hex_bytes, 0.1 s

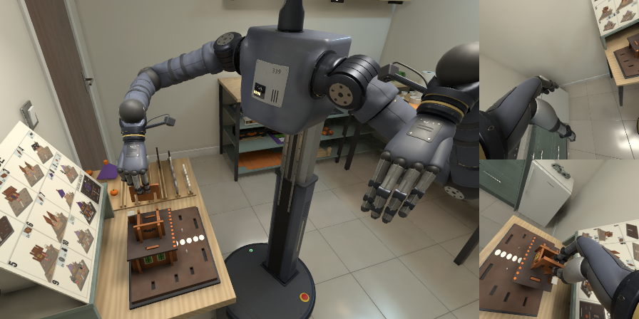R -262 495 613, 0 100 0, 17 0 -99, 2, tips 15 37 124, 24 53 126, 6 55 125, -10 42 56, -22 41 52. L 258 284 357, 0 100 0, 73 0 68, 96, tips 15 12 123, 21 -106 124, 4 -106 125, -13 -107 122, -28 -104 102. Base. Camera 731, 2 54 84, 100 -3 0

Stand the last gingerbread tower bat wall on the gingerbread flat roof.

7FB83D82B7F780E7C7FE6800800800800800800800800800800800800800800800800800800800800800000800800800800800800800800800800800800800800800800800800
